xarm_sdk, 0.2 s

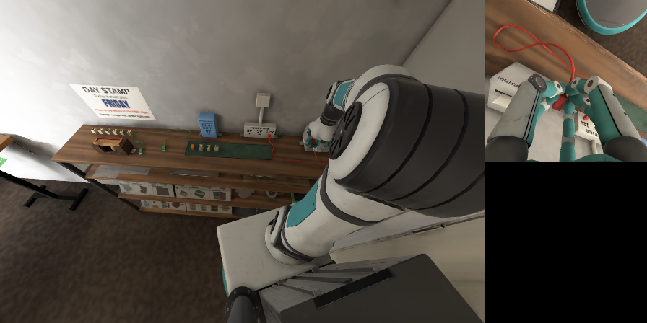R 361 -257 154, 7 -7 -100, 70 72 -1, 12, tips 0 -13 143, 11 -4 142, 7 9 141, -6 17 144, -15 -9 144. Base. Camera 10 166 683, 55 -16 -82, -28 -96 0
arm.set_servo_cartesian([360.6, -256.6, 153.6, -179.6, 5.5, 136.0])
arm.set_gripper_position(67)
arm.move_thumb(0.0, -13.3, 143.0)
arm.move_index(10.8, -3.9, 141.5)
arm.move_middle(7.1, 9.5, 141.2)
arm.move_ring(-5.6, 16.6, 144.0)
arm.move_little(-14.6, -9.4, 144.1)
base.move(0.0, 0.0, 0.0)

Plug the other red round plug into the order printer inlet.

arm.set_servo_cartesian([333.9, -275.8, 151.3, -181.0, 12.7, 136.1])
arm.set_gripper_position(0)
arm.move_thumb(0.0, -13.4, 142.8)
arm.move_index(10.5, -3.5, 141.5)
arm.move_middle(6.7, 9.2, 141.2)
arm.move_ring(-6.2, 9.1, 141.5)
arm.move_little(-10.6, -2.9, 141.4)
base.move(0.1, 0.0, 0.0)
